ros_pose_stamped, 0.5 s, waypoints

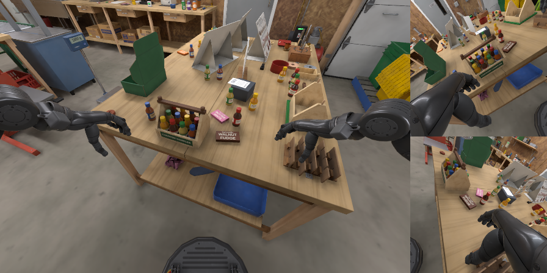R 397 -281 983, -7 16 -98, 91 42 1, 86, tips 15 -3 125, 21 97 126, 4 97 125, -12 98 122, -28 98 106. L 397 279 1015, -7 -15 -99, -91 42 0, 76, tips 15 -1 124, 22 -92 125, 4 -92 125, -12 -93 122, -28 -94 108. Base. Head 0 46. Camera 91 -2 1380, 67 0 -75, 0 -100 0
right_pose: {position: {x: 0.3975, y: -0.2810, z: 0.9834}, orientation: {x: -0.534, y: -0.841, z: -0.050, w: 0.074}}
right_gripper: {position: 0.0857}
right_thumb: {thumb_x: 0.0146, thumb_y: -0.0034, thumb_z: 0.1247}
right_index: {index_x: 0.0213, index_y: 0.0973, index_z: 0.1257}
right_middle: {middle_x: 0.0041, middle_y: 0.0974, middle_z: 0.1254}
right_ring: {ring_x: -0.0124, ring_y: 0.0979, ring_z: 0.1220}
right_little: {little_x: -0.0280, little_y: 0.0981, little_z: 0.1057}
left_pose: {position: {x: 0.3966, y: 0.2786, z: 1.0152}, orientation: {x: 0.536, y: -0.840, z: 0.046, w: 0.072}}
left_gripper: {position: 0.0757}
left_thumb: {thumb_x: 0.0151, thumb_y: -0.0014, thumb_z: 0.1245}
left_index: {index_x: 0.0215, index_y: -0.0918, index_z: 0.1254}
left_middle: {middle_x: 0.0039, middle_y: -0.0924, middle_z: 0.1248}
left_ring: {ring_x: -0.0122, ring_y: -0.0931, ring_z: 0.1219}
left_little: {little_x: -0.0279, little_y: -0.0937, little_z: 0.1076}
base: {forward: 0.0000, left: 0.0000, turn_left: 0.000}
head: {pan: 0.000, tilt: 0.801}

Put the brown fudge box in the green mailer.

right_pose: {position: {x: 0.3973, y: -0.2807, z: 0.9835}, orientation: {x: -0.534, y: -0.841, z: -0.050, w: 0.073}}
right_gripper: {position: 0.0853}
right_thumb: {thumb_x: 0.0151, thumb_y: -0.0027, thumb_z: 0.1247}
right_middle: {middle_x: 0.0042, middle_y: 0.0975, middle_z: 0.1254}
right_ring: {ring_x: -0.0124, ring_y: 0.0980, ring_z: 0.1220}
right_little: {little_x: -0.0278, little_y: 0.0974, little_z: 0.1061}
left_pose: {position: {x: 0.3964, y: 0.2789, z: 1.0152}, orientation: {x: 0.536, y: -0.840, z: 0.047, w: 0.072}}
left_gripper: {position: 0.0758}
left_index: {index_x: 0.0215, index_y: -0.0919, index_z: 0.1254}
left_middle: {middle_x: 0.0039, middle_y: -0.0926, middle_z: 0.1248}
left_ring: {ring_x: -0.0121, ring_y: -0.0933, ring_z: 0.1219}
left_little: {little_x: -0.0281, little_y: -0.0937, little_z: 0.1074}
base: {forward: 0.0059, left: -0.0473, turn_left: 0.042}
head: {pan: 0.001, tilt: 0.800}
